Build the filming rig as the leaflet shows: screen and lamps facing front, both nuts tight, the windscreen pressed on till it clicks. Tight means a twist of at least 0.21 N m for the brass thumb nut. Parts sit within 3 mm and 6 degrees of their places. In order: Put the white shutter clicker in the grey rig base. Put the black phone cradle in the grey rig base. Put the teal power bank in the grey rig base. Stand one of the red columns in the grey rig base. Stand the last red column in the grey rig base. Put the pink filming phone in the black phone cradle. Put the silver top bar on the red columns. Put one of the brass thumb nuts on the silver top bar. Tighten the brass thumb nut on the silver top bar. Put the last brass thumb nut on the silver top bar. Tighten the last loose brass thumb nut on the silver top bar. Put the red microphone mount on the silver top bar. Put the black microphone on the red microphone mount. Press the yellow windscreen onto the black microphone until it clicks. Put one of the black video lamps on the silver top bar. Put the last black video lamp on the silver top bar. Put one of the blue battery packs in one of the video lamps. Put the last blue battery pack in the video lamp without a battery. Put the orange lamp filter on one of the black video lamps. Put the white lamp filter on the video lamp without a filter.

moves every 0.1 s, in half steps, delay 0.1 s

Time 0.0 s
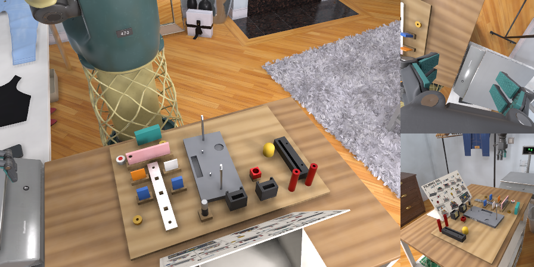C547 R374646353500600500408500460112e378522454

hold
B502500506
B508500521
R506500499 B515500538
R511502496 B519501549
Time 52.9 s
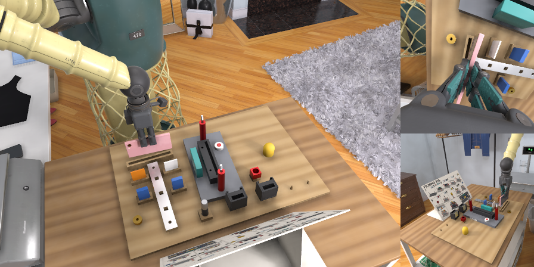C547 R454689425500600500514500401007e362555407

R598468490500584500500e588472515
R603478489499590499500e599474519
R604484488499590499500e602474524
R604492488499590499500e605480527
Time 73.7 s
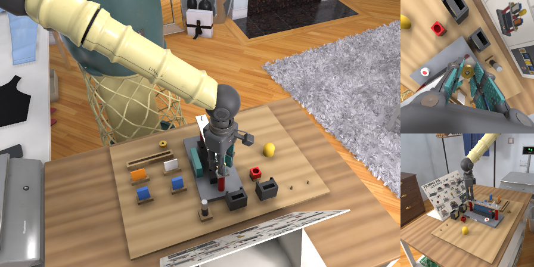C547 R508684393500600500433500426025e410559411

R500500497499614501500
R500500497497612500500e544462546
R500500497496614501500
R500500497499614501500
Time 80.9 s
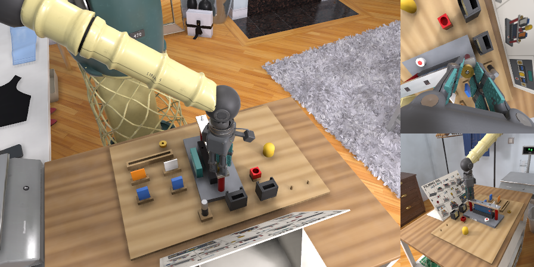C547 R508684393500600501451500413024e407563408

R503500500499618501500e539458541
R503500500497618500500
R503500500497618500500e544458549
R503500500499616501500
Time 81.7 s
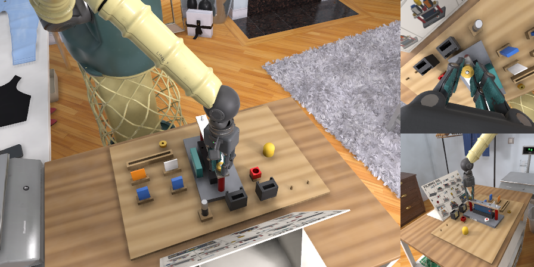C547 R508685394501600501422500563024e424547427

R500498500499582501500
R500498500499536501500
hold
hold
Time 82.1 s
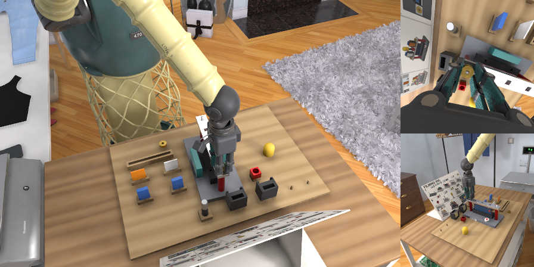C547 R508685394501600500470500595024e433543436

R497498500500500500514
R499498501500500500511
hold
R500498500
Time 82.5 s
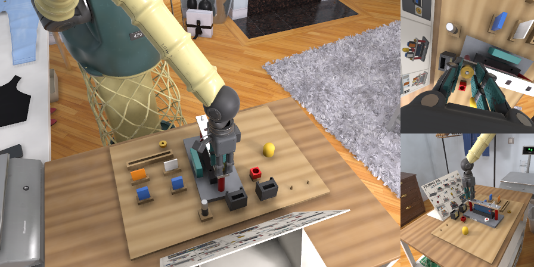C547 R508685394501600500470500595035e432543436

R500500500500484500500
R500500500500442500500e472512469
R500500500500402500500
R500502500500386500500e447530440
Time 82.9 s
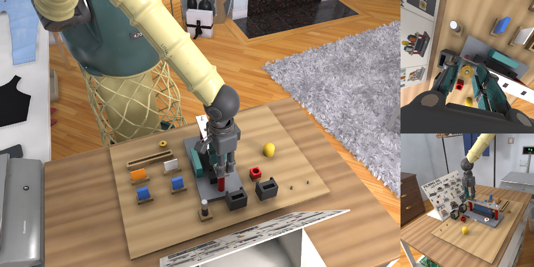C547 R508684394501600500444500583035e427545430

R500502500500384500500
R500500500501384501500e449538443
R501500501501384501500
R500500500500384500500e455542449
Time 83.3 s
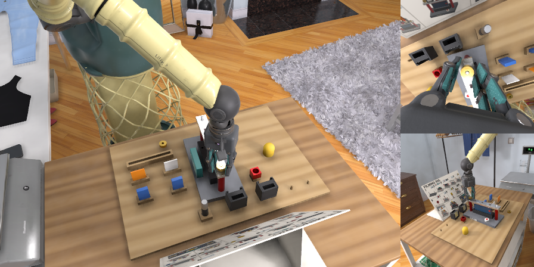C547 R508684393500600501401500511035e417553419

R500500500500384500500
R500500500501384501500e461544457
R501500501501384501500
R501500501500386500500e467542465
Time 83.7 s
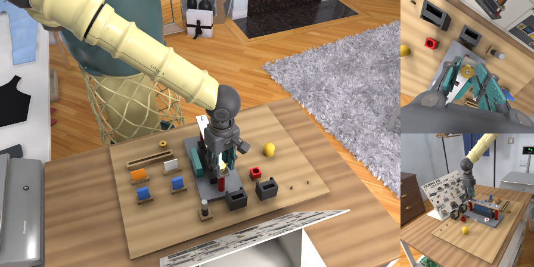C547 R508684393499600500420499440035e410559411

R501500501501388499500
R500500500503390500500e472540471
R500502500501390501500e476540473
R501502501500390500500
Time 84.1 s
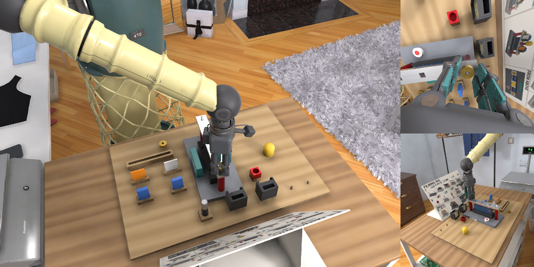C547 R508684393499600500502500400035e403570403

R501500501500390500500e479536479
R500500503500390500500
R499500501500392500500e483532483
R500500500500394500500
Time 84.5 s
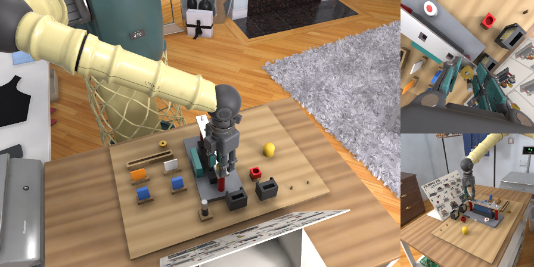C547 R508684393499600499567500426035e399576400

R500500500501394501500e487532485
R501500501501394501500
R500502500500394500500e488530487
R501500501500394500500
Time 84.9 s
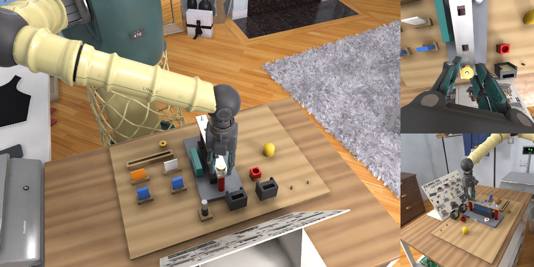C547 R508685393500600499600500506035e396583396

R499500501500394500500e489532488
R501498501501394501500
R500500500501394501500e489526491
R500500500500400500464
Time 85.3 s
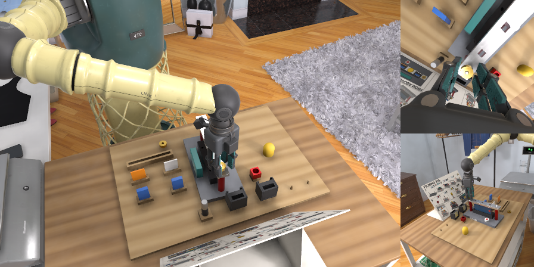C547 R508684393500600499565500576035e394589394

R501500501500434500500
hold
R501500501
R501500501500506500500
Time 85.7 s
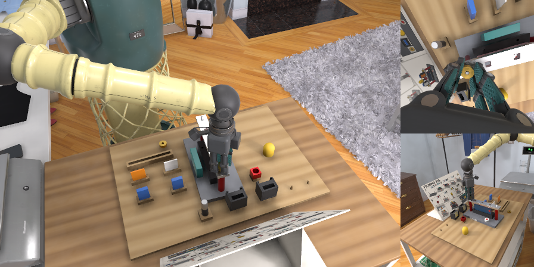C547 R508685393500600499531501595023e393590394

R501500501500540500500e500500500
R501500501500580500500
R501500501499602499500e507480507
R501500501499608499500
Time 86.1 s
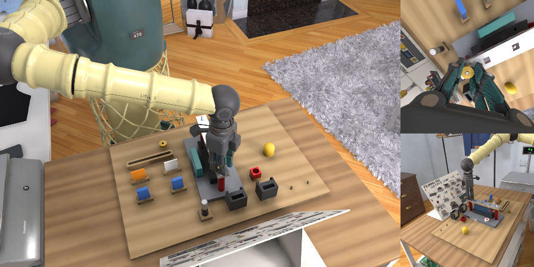C547 R508685393500600499565500576023e394588395

R501500501499608499500e508476509
R501500501499606499500
R501500501499606499500e512474511
R501500501500606500500
